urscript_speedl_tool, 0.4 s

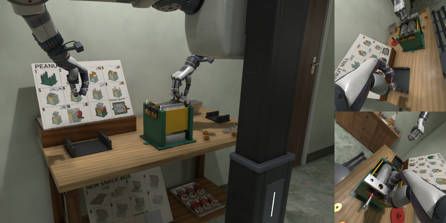R 70 275 1234, -2 100 1, -84 -1 -55, 21, tips 15 27 124, 23 63 125, 7 63 125, -10 42 56, -22 42 51. L -320 212 974, 0 100 0, -38 0 -92, 17, tips 15 -31 124, 24 -63 126, 7 -63 125, -10 -40 66, -21 -39 60. Base. Camera 1261, 0 28 96, 100 -1 0

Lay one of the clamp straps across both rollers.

speedl(in_tool([0.000, -0.001, 0.015, 0.00, 0.00, 0.00]), a=5) # right
rq_move(238) # right
set_thumb([0.000, 0.000, 0.000]) # right
set_index([0.000, 0.000, 0.000]) # right
set_middle([0.000, 0.000, 0.000]) # right
set_ring([0.000, 0.000, 0.000]) # right
set_little([0.000, 0.000, 0.000]) # right
speedl(in_tool([0.000, 0.000, 0.000, 0.00, 0.00, 0.00]), a=5) # left
rq_move(211) # left
set_thumb([0.000, 0.000, 0.000]) # left
set_index([0.000, 0.000, 0.000]) # left
set_middle([0.000, 0.000, 0.000]) # left
set_ring([0.000, 0.000, 0.000]) # left
set_little([0.000, 0.000, 0.000]) # left
set_base([0.000, 0.000, 0.000])
